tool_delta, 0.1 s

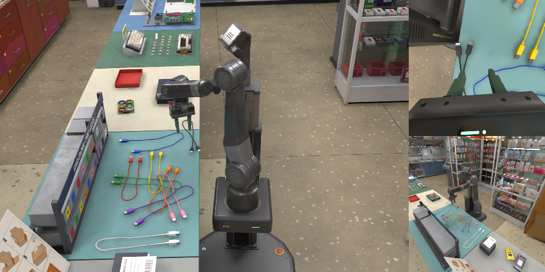R -132 1127 1802, 4 100 -9, -95 0 -32, 46. Base. Camera 1228, -2 54 84, 100 3 0

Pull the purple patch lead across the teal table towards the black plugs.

R553512510498501520501 B500500500
